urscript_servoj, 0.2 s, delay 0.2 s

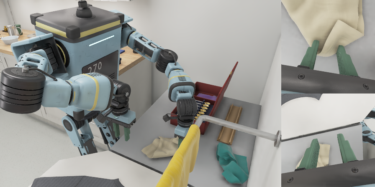R joints 113 47 -121 128 84 -68 -10, 335 -202 173, 1 0 -100, -100 0 -1, 37. L joints 80 1 -94 52 77 -75 53, 520 7 42, -1 0 -100, 0 100 0, 37. Torso joints 511. Base. Camera 747 -718 750, -45 73 -50, 86 51 -2
servoj([1.9787, 0.8155, -2.1068, 2.2392, 1.4734, -1.1872, -0.1718]) # right
rq_move(169) # right
servoj([1.3880, 0.0131, -1.6445, 0.9069, 1.3456, -1.3083, 0.9318]) # left
rq_move(170) # left
set_torso([0.511])
set_base([0.000, 0.000, 0.0000])

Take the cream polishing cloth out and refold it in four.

servoj([1.4335, 0.0490, -1.6582, 0.9940, 1.3748, -1.3323, 0.9052]) # left
rq_move(163) # left
set_base([0.000, 0.000, -0.0004])
